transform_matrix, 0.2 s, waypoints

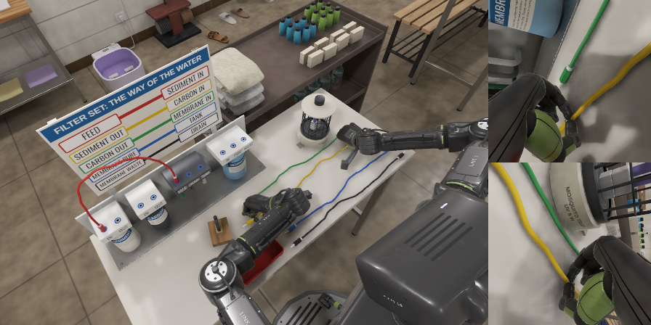R 384 -550 0, -7 -50 -86, 99 -15 1, 0, tips 17 35 106, 19 51 108, 7 44 65, -10 41 58, -21 40 53. L 455 -66 0, 8 49 -87, -99 14 0, 0, tips 18 -35 106, 20 -50 107, 6 -44 66, -10 -41 58, -21 -40 53. Base. Camera 132 219 947, 43 -38 -82, -73 -68 -7
right matrix: 0.136 0.988 -0.069 0.384 0.852 -0.152 -0.500 -0.550 -0.505 0.009 -0.863 0.000; gripper: 0.000; thumb: 0.017 0.035 0.106; index: 0.019 0.051 0.108; middle: 0.007 0.044 0.065; ring: -0.010 0.041 0.058; little: -0.021 0.040 0.053
left matrix: -0.123 -0.990 0.075 0.455 -0.857 0.144 0.494 -0.066 -0.500 -0.004 -0.866 0.000; gripper: 0.000; thumb: 0.018 -0.035 0.106; index: 0.020 -0.050 0.107; middle: 0.006 -0.044 0.066; ring: -0.010 -0.041 0.058; little: -0.021 -0.040 0.053
base: 0.000 0.000 0.000

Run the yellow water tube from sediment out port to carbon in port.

right matrix: 0.180 0.983 -0.033 0.365 0.942 -0.182 -0.282 -0.472 -0.284 0.020 -0.959 0.070; thumb: 0.019 0.051 0.098; index: 0.022 0.035 0.097; middle: 0.007 0.045 0.061; ring: -0.011 0.043 0.055; little: -0.022 0.042 0.050
left matrix: -0.002 -0.995 0.100 0.463 -0.920 0.041 0.391 -0.060 -0.393 -0.091 -0.915 0.100; gripper: 0.001; thumb: 0.019 -0.049 0.099; index: 0.023 -0.037 0.098; middle: 0.006 -0.046 0.061; ring: -0.010 -0.043 0.055; little: -0.022 -0.042 0.049
base: 0.000 -0.001 0.000
